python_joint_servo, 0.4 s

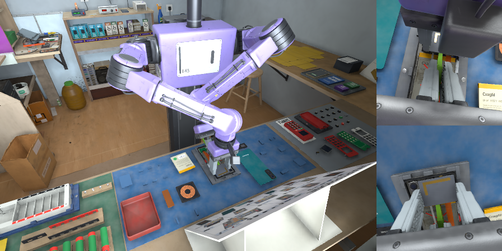R joints 100 18 64 86 79 81 33, 519 -43 34, 0 0 -100, 13 -99 0, 51. L joints 113 -5 54 107 40 81 105, 467 -44 48, 65 8 -76, 12 -99 0, 10. Torso joints 729. Base. Camera 955 -294 618, -75 22 -62, 28 96 0
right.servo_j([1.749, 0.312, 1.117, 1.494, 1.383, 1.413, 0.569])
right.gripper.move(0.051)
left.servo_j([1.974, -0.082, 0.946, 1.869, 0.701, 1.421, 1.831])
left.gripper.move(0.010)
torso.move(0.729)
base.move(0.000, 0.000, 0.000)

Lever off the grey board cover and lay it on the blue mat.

right.servo_j([1.783, 0.336, 1.125, 1.519, 1.379, 1.441, 0.701])
right.gripper.move(0.046)
left.gripper.move(0.000)
